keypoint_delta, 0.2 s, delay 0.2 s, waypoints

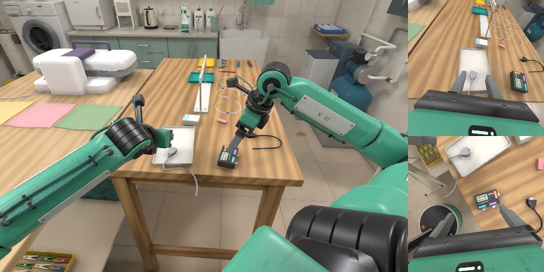R 99 391 516, -33 94 14, 39 0 92, 110. L -130 392 527, 14 57 81, 99 -1 -17, 47. Camera 1409, 0 60 80, 100 0 0

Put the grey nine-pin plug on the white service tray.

done
